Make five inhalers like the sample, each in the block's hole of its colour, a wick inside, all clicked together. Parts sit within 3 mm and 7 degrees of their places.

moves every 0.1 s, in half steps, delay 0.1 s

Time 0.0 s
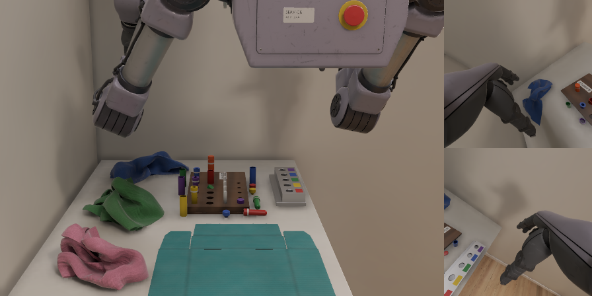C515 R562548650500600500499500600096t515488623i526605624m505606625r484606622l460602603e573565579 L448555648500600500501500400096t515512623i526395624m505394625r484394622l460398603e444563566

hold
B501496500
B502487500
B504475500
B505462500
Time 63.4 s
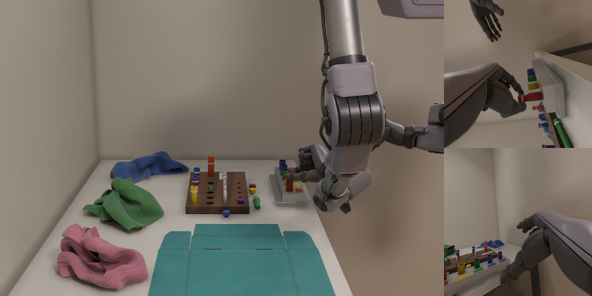C515 R589601655411544493464438570096t515488623i526605624m505606625r484606622l460602603e650556574 L543613616418530548459527413007t515469625i522439626m505456564r488458557l472461552e557555509

Li500499500
Lt501505500i501496500
Lt500506500i500494500m500501504r500501504l500501503
Lt500504500m500501507r500501505l500501505
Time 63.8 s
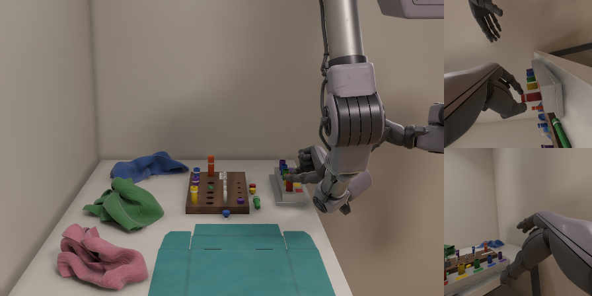C515 R589601655411544493464438570096t515488623i526605624m505606625r484606622l460602603e650556574 L543613616418531548459527413011t515472625i522436626m505456564r488458558l472461552e557555509

Lm500501507r500501506
Lm500500505r500501505l500501504
L500492500t500501500i500499500m500500503
L500476500t500504500i501495500
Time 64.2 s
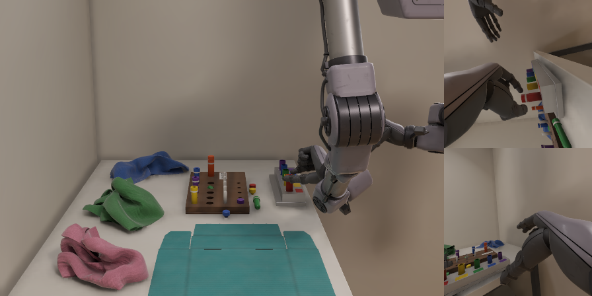C515 R589601655411544493464438570096t515488623i526605624m505606625r484606622l460602603e650556574 L543613616418531548459527413015t515475625i522433626m505457573r489460565l473462558e557555509

L493470499498496493500t500508500i501492500l500500501
L476482496491488480500t500510500i501490500
L459498493485480466500t500511500i501490500
L449508489480476458500t500511500i501490500
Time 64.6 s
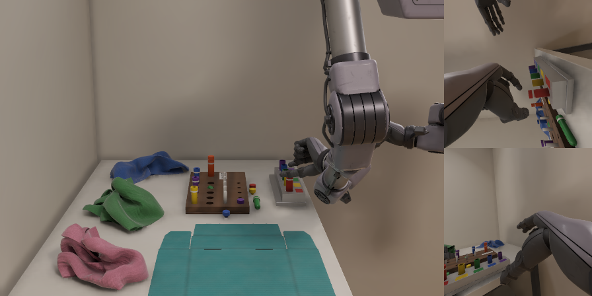C515 R589601655411544493464438570096t515488623i526605624m505606625r484606622l460602603e650556574 L540609616419540542466527410029t515484625i523423626m505457574r489460566l473462559e558554506

L446512489478474454500
L445514491478472454500
L442516491478472454500
L442520491478472454500
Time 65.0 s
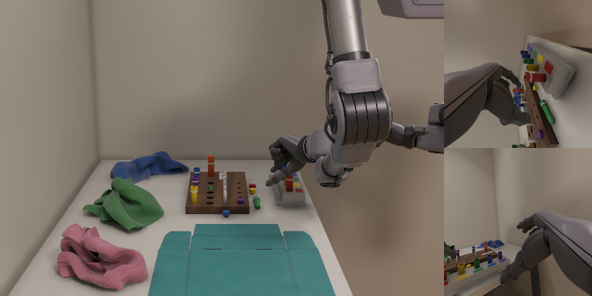C515 R589601655411544493464438570096t515488623i526605624m505606625r484606622l460602603e650556574 L529613613431569520492520402042t515493625i524415626m505457574r489460566l473462559e559553505

L448522491480474458500
L462520493484480468500
L474516495488486478500
L489514497
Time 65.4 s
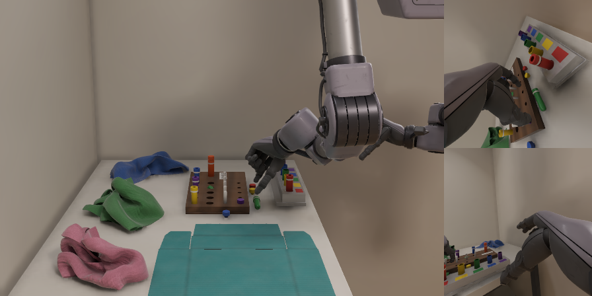C515 R588601655411544493464438570096t515488623i526605624m505606625r484606622l460602603e650556574 L520618611451587502511508401042t515493625i524415626m505457574r489460566l473462559e556555509

L497512500
hold
hold
hold
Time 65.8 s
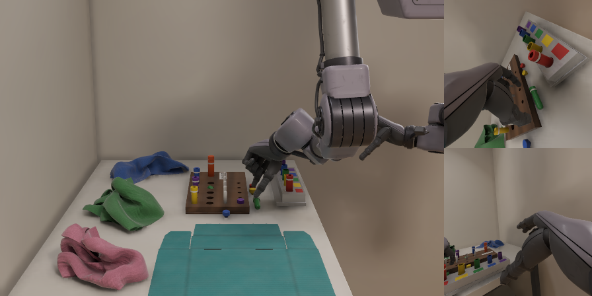C515 R589601655411544493464438570096t515488623i526605624m505606625r484606622l460602603e650556574 L520620610453588499513506401042t515493625i524415626m505457574r489460566l473462559e555556510

L496498499498500484500
L493498499500500466500
L486494500501502450500
L486494500501502445500
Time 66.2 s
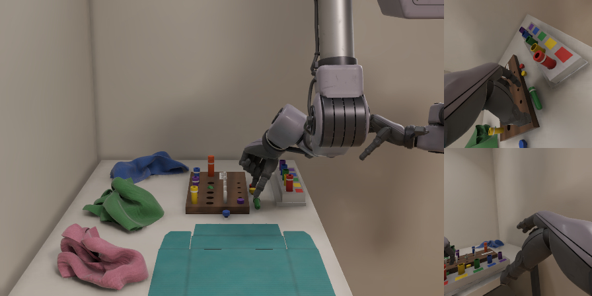C515 R589601655411544493464438570096t515488623i526605624m505606625r484606622l460602603e650556574 L519620610463593499514504401042t515493625i524415626m505457574r489460566l473462559e551556510

L490494502501502450500
L496498501501500462500
L499506499500500477500
L500510500
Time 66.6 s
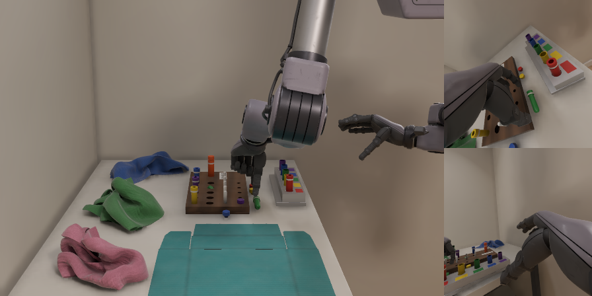C515 R588601655411544493464438570096t515488623i526605624m505606625r484606622l460602603e650556574 L518619610498600500513500401042t515493625i524415626m505457574r489460566l473462559e532553508

L501508499500500497500
L501504501
hold
hold
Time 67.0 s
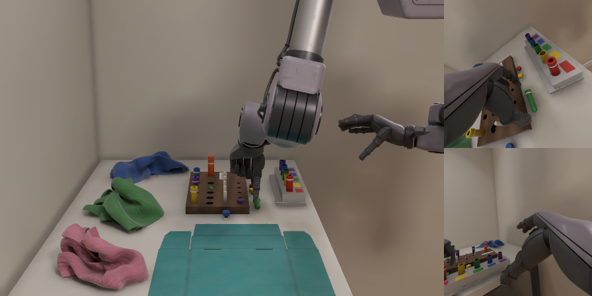C515 R588601655411544493464438570096t515488623i526605624m505606625r484606622l460602603e650556574 L518621610500600500513500401042t515493625i524415626m505457574r489460566l473462559e530553508

L507516501
L511530503500498500500
L511538503
L504532501
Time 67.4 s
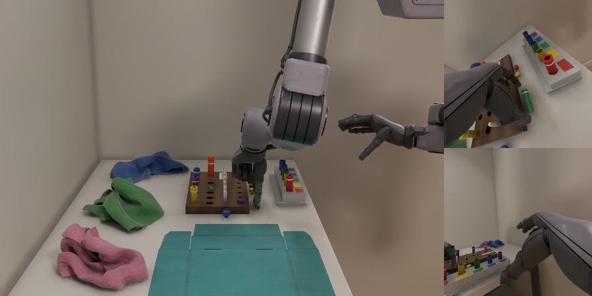C515 R589601655411544493464438570096t515488623i526605624m505606625r484606622l460602603e650556574 L520624611500600500514500401042t515493625i524415626m505457574r489460566l473462559e533554509

L499524499
L499514499
L500508500
L500506500
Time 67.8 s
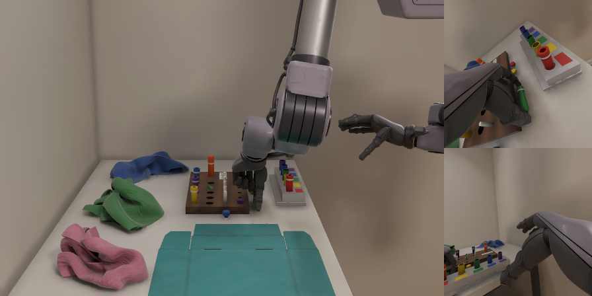C515 R589601655411544493464438570096t515488623i526605624m505606625r484606622l460602603e650556574 L520629611500600500514500401042t515493625i524415626m505457574r489460566l473462559e535555511

L500502500
hold
Li500501500
Lt500496500i500504500
Lt500497500
